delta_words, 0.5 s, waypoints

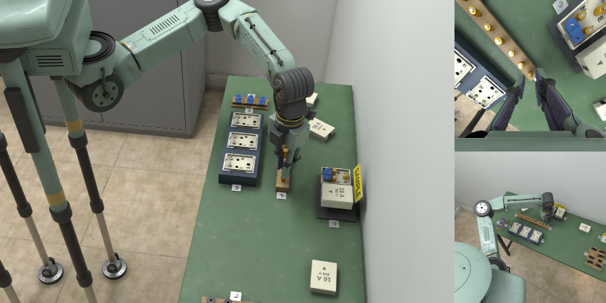R 145 915 894, 0 100 0, 67 0 -74, 20. Base. Camera 993, 0 70 72, 100 -1 0

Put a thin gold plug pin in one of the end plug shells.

R down 25 B500500500
